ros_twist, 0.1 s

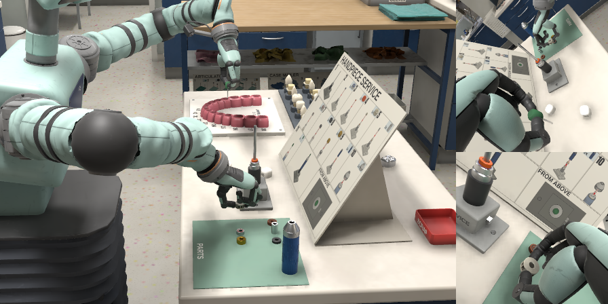R 458 -189 35, 2 21 -98, 100 0 2, 7, tips 15 24 90, 15 52 92, 5 37 55. L 455 128 184, 0 0 -100, -34 94 0, 4, tips 15 -27 90, 16 -48 92, 5 -38 54. Base. Camera 367 -1280 642, 6 91 -40, 100 -6 0

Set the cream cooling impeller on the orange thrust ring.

right_twist: {linear: {x: 0.032, y: 0.075, z: 0.201}, angular: {x: 0.00, y: 0.00, z: 0.00}}
right_gripper: {position: 0.000}
right_thumb: {thumb_x: 0.000, thumb_y: 0.000, thumb_z: 0.000}
right_index: {index_x: 0.000, index_y: 0.000, index_z: 0.000}
right_middle: {middle_x: 0.000, middle_y: 0.000, middle_z: 0.000}
left_twist: {linear: {x: 0.000, y: 0.000, z: 0.000}, angular: {x: 0.00, y: 0.00, z: 0.00}}
left_gripper: {position: 0.000}
left_thumb: {thumb_x: 0.000, thumb_y: 0.000, thumb_z: 0.000}
left_index: {index_x: 0.000, index_y: 0.000, index_z: 0.000}
left_middle: {middle_x: 0.000, middle_y: 0.000, middle_z: 0.000}
cmd_vel: {linear: {x: 0.000, y: 0.000}, angular: {z: 0.00}}
